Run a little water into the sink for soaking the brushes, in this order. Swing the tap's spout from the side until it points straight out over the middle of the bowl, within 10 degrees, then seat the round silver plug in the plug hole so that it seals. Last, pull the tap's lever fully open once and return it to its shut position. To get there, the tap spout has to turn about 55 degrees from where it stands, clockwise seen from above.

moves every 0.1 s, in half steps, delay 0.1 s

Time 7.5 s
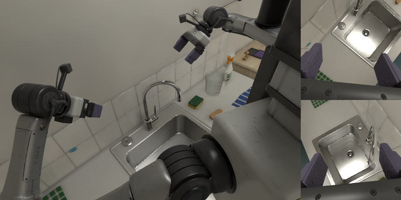C543 R519603421431569477468499595094e627599424 L435602354519579558594501467094e416620267

hold
hold
hold
hold
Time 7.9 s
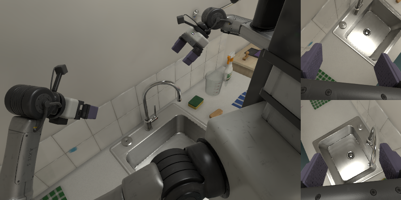C543 R519603420431569477468499595094e627599423 L434602354520579558594501466094e415620267

hold
R502522511497500498496 L501524510500498500500
R504548527494502498488 L502550523503496499494
R509574541490504496500 L505576534503496499500
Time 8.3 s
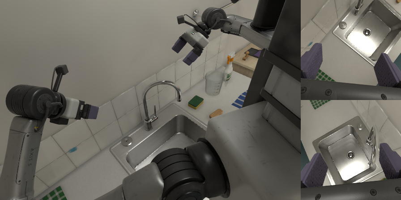C543 R519606421432569476468501595094e627602423 L434605355519579558594501467094e415623267

R510586547489504495480 L505590541503494499490
R510596551489502495500 L504598545503494499500
R512598552488502497488 L506600546504492498487
R510594551488504497500 L506602546506492499500e507514493
